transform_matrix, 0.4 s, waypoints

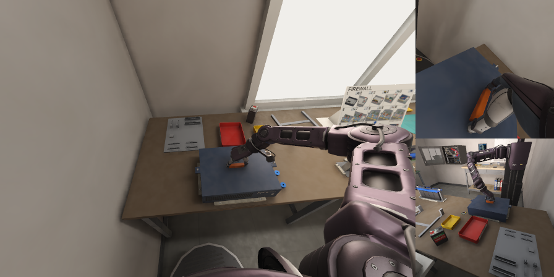R 437 -217 99, 0 0 -100, 10 99 0, 49, tips 13 -2 105, 12 81 106, 5 37 53, -9 36 47, -18 35 43. Base. Head -12 48. Camera 128 -20 661, 65 -14 -74, -21 -98 0
matrix: -0.995 0.102 0.000 0.437 0.102 0.995 0.005 -0.217 0.000 0.005 -1.000 0.099; gripper: 0.049; thumb: 0.013 -0.002 0.105; index: 0.012 0.081 0.106; middle: 0.005 0.037 0.053; ring: -0.009 0.036 0.047; little: -0.018 0.035 0.043
base: 0.000 0.000 0.000
head: -0.211 0.837

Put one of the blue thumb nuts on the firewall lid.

matrix: -0.995 0.097 -0.001 0.437 0.097 0.995 0.001 -0.217 0.001 0.001 -1.000 0.102; gripper: 0.057; thumb: 0.012 -0.009 0.104; index: 0.012 0.086 0.105; middle: 0.005 0.037 0.060; ring: -0.009 0.034 0.052; little: -0.018 0.034 0.046
